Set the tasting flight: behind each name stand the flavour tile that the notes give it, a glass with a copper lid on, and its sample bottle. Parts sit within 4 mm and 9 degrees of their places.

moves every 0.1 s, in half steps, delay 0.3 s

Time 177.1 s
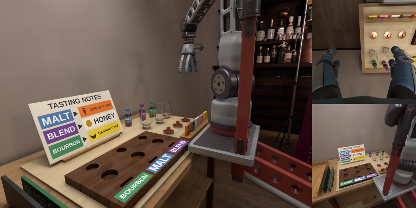C512 R550510517500600499445500416126t518426647i518574647m482574647r482426647e575415432

hold
B496500501
B484500502
B468500504
B452500505
B442500507
B437501508
B439501508
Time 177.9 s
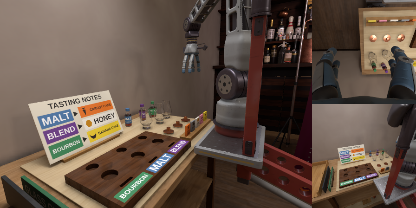C512 R556510512500600499446500416126t518426647i518574647m482574647r482426647e580415429

B445501507
B456501505
B470501503
hold
hold
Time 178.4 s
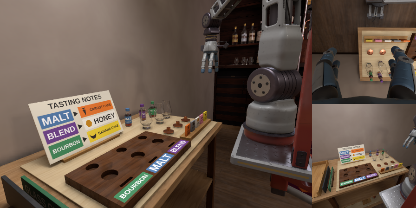C512 R577510493500600499448500415126t518426647i518574647m482574647r482426647e603415411

hold
hold
hold
hold
R497510500500510500500t500502500i500499500m500499500r500501500
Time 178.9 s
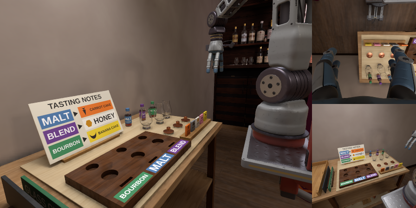C512 R581510490500600499448500415126t518426647i518574647m482574647r482426647e609415407

R493522499500522500500t500505500i500495500m500495500r500505500
R490534499500534500500t500508500i500492500m500492500r500508500
R490538499500538500500t500510500i500490500m500490500r500510500
R490542499500540500500t500510500i500490500m500490500r500510500
R490542497500540500500t500508500i500490500m500490500r500510500
R490542497500542500500t500506500i500489500m500489500r500511500
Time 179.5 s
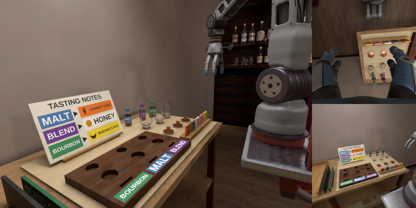C512 R580514490500600499437500422121t518431647i518568647m482568647r482432647e609415408

R488542498502542501500t500505500i500489500m500489500r500511500
R489540501502540501500t500505500i500489500m500489500r500511500
R490540499500540500500t500507500i500489500m500489500r500511500
R490540499500540500500t500508500i500489500m500489500r500511500
R488542498500540500500t500508500i500489500m500489500r500511500
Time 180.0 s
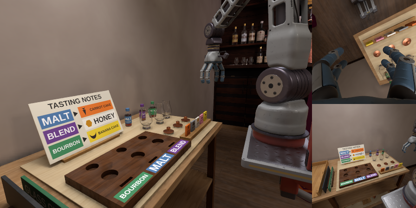C512 R577524490500600499414500449092t518444647i518552647m482552647r482448647e607415413

R488540498502540501500t500508500i500489500m500489500r500511500
R488542498499540502500t500508500i500488500m500488500r500512500
R490540497499540502500t500509500i500488500m500488500r500512500
R490542499500540500500t500509500i500489500m500489500r500511500
R490540499502542501500t500510499i500494499m500494499r500506499
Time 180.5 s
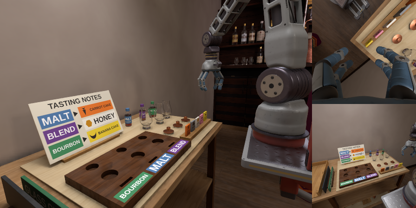C512 R574534489500600500402500481064t518456647i518536647m482536647r482464647e604416419

R490540499500542500500t500511500i500496500m500496500r500504500
R488540498500540500500t500511500i500498500m500498500r500502500
R488540498500540500500t500505499i500490498m500490498r500510498
R488542498502540501500t500501500i500499500m500499500r500501500
R490540499500540500500t500502500
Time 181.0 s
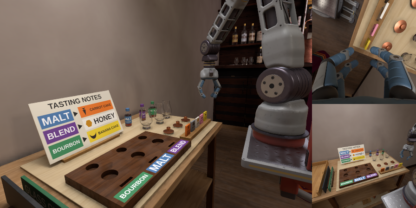C512 R572544489500600500401500517036t518471647i518523647m482523647r482477647e600417426

R491536498500534500500
R493528499500528500500
R496516499502516501500
Ri500501500m500501500r500499500
hold
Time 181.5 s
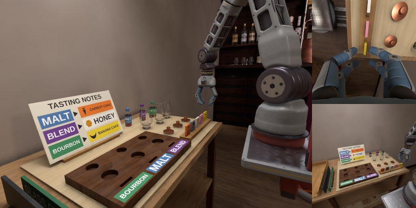C512 R569554489500600500413500549027t518478647i518520647m482520647r482480647e596420434

R500500500500500500500
hold
hold
R500508500t500503500i500497500m500497500r500503500
R499520502t500506498i500491497m500491497r500509497
R499540502t500501500i500498500m500498500r500502500
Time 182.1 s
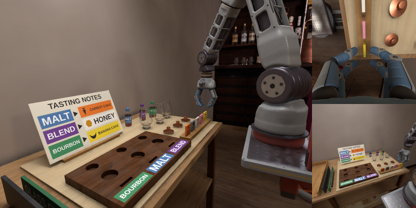C512 R569556488500600500417500555027t518479647i518521647m482521647r482479647e595420435

R499552502t500502500i500496499m500496499r500504499
R500556500t500509497i500487495m500487495r500513495
R500548500t500501500i500498500m500498500r500502500
R500534500t500497501i500505502m500505502r500495502
R500522500i500509503m500509503r500492503
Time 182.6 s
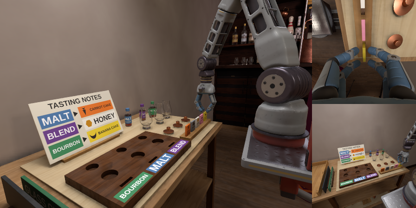C512 R569565489500600500416500555018t518483646i518516646m482516646r482484646e592423441

R500510500m500505502
Ri500502500m500502500r500498500
hold
R500500500
hold
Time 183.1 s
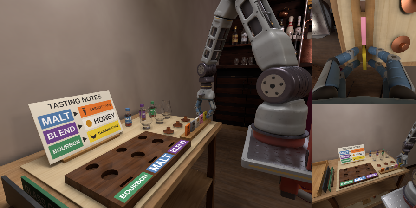C512 R569571489500600500416500555021t518482646i518518646m482518647r482482647e589426447

hold
hold
hold
hold
hold
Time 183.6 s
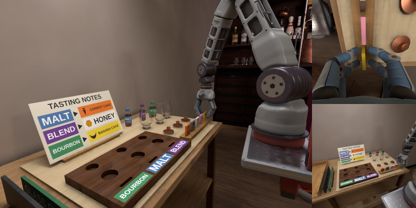C512 R569571489500600500416500555021t518482646i518518646m482518646r482482646e589426447

hold
hold
hold
hold
Rt500503500i500497500m500497500r500503500
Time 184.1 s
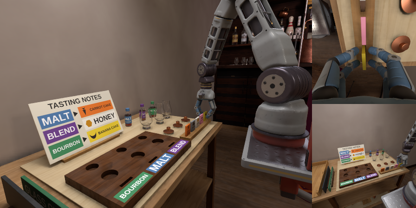C512 R569571489500600500416500555021t518482646i518518646m482518646r482482646e589426447

Rt500505500i500496500m500496500r500504500
Ri500496500m500496500r500504500
Rt500505500i500496500m500496500r500504500
Rt500505500i500496500m500496500r500504500
Ri500496500m500496500r500504500
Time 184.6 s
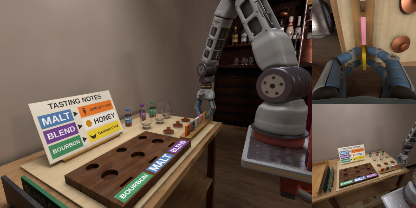C512 R569571489500600500416500555014t518485646i518516646m482516646r482484646e589426447

Rt500505500i500496500m500496500r500505500
Rt500499500i500501500m500495500r500505500
Rt500501500i500499500m500499500r500501500
Rt500508496i500488495m500489495r500510495
Rt500515493i500479490m500480490r500520490
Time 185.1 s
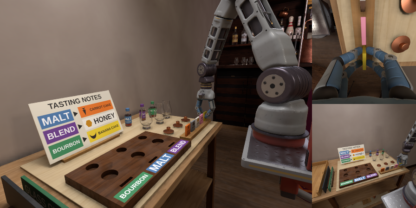C512 R569571489500600500416500555006t518491647i518512647m482511647r482489647e589426447

Rt500518490i500474486m500475485r500525485
R500494500t500517491m500475487r500524487
R500484500m500476487
R504466495
R509450489
R509448468
R502456444
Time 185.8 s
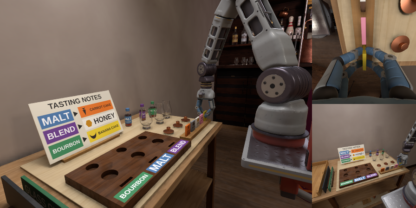C512 R569570489500600500416500555002t518492646i518510646m482509646r482491646e589425446

R483472418
R462482402
R443492397
R436496396
R432500398
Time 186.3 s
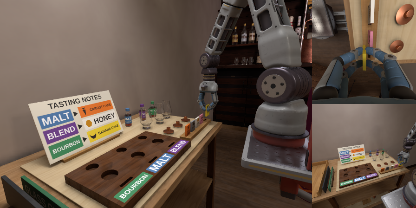C512 R569559478500600501416500555002t518492646i518510646m482509646r482491646e595419431

R430500397
R430500397
R430500397
R430500397496500502500
R429500395
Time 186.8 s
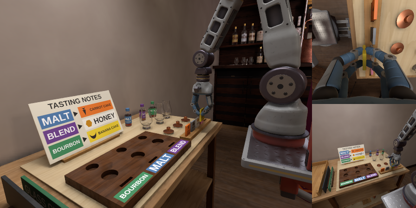C512 R554558453501600501416500555002t518492646i518510646m482509646r482491646e593417418

R427500397
R426500398
R424500401
R422502403
R421502404
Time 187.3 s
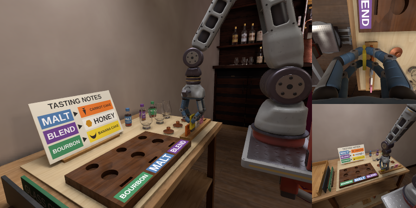C512 R537558428501600501416500555002t518492646i518510646m482509646r482491646e587417411

R421500404
R421500404
R422500403
R422500403
R424498404
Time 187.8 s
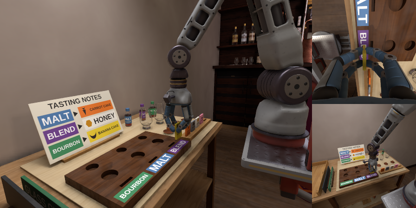C512 R518558404500600501416500555002t518492646i518510646m482509646r482491646e575420404

R424500404
R424500404
R424502404
R425504406
R431512411
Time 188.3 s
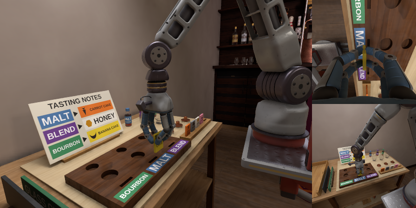C512 R501558383500600501416500555002t518492646i518510646m482509646r482491646e562427393

R438520421
R456526444
R476528469
R492520491
R497510497
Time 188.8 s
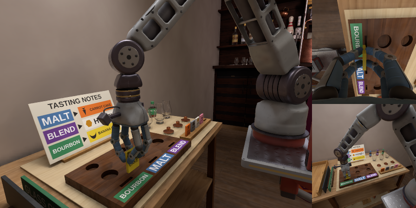C512 R482559360501600501417500555002t518492646i518510646m482509646r482491646e549437382

R500502500
hold
hold
hold
hold
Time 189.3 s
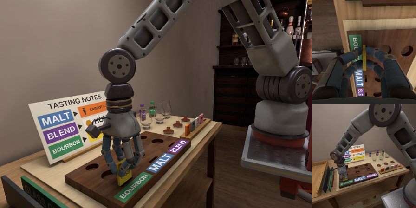C512 R478564354500600500416500555002t518492646i518510646m482509646r482491646e545441379

R499500502
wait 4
R500502503500498500500
R499504507
R499504510502496501500
R501506508t500517491i500474486m500477488r500522488
R503506505
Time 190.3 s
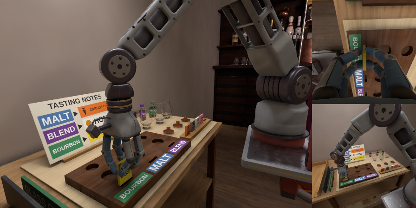C512 R477564354500600500416500555002t518492646i518510646m482509646r482491646e545441379

R502510504
R502510501
R500512500
R500510500
R500512500
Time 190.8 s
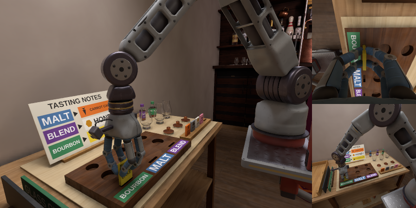C512 R478566356499600501415499553002t518492646i518510646m482509646r482491646e545441379

R500512500
R500512500
R500510500
R500510500
hold
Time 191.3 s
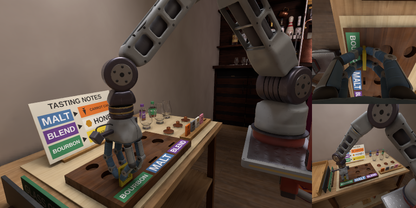C512 R478569356499600501415499553002t518492646i518510646m482509646r482491646e543442379

hold
hold
Rt500512494i500481491m500483492r500516493
Rt500504498i500494498m500495498r500505498
Rt500499500i500501500m500501500r500499500
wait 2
Rt500499500i500500499m500501500r500499500
Rt500497500i500503500m500503500r500497500
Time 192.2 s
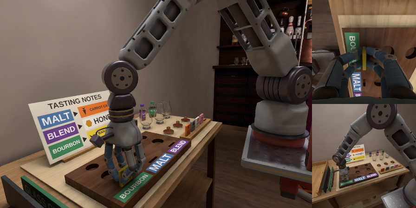C512 R478570356499600501415499553005t518490646i518512646m482511646r482490646e543443379

Rt500491500i500508500m500508500r500492500
Rt500489500i500510500m500509500r500490500
Rt500492500i500507500
hold
hold
R500496500
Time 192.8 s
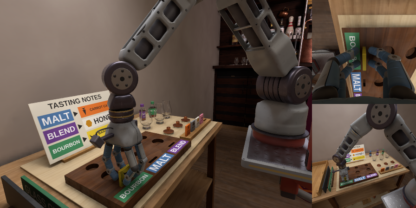C512 R478570356499600501415499553024t518480646i518520646m482519646r482481646e542443379

R500484500
R500470503
R507454511
R518448525
R537452552
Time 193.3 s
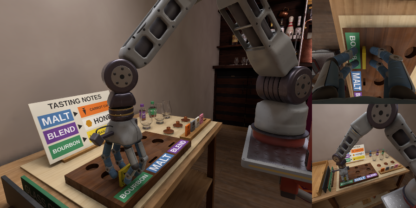C512 R478568356499600501415499553027t518479646i518522646m482521646r482478646e543442379

R552466578
R565480594
R566490598
R568496599
R568496599
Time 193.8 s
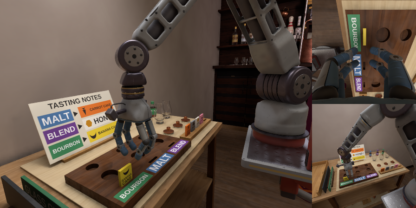C512 R486558368499600501415499553027t518479646i518522646m482521646r482478646e552434386

R570498601
R570498601501502498500
R568498599
R568496599
R570496601
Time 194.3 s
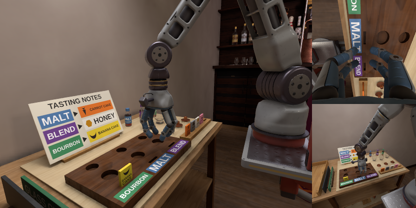C512 R503557392499600500415499553027t518479646i518522646m482521646r482478646e565425398

R570496601
R570498601
R568500596
R563500590
R552500578
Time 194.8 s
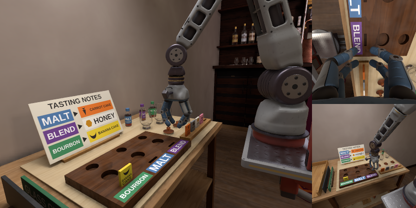C512 R520556417499600500416500554027t518479646i518522646m482521646r482478646e578420408

R538500558
R524500533501500498500
R511500515
hold
R499500502
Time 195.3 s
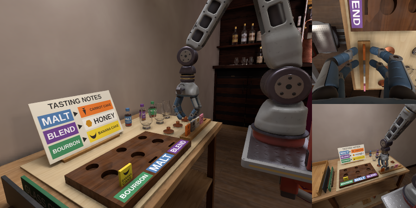C512 R534556436499600500416500554027t518479646i518522646m482521646r482478646e586418414

hold
hold
R500506500t500503500i500497500m500497500r500503500
R502514504t500502500
R503530505t500508498i500489497m500488497r500511497
R503548505t500501500i500499500m500499500r500501500
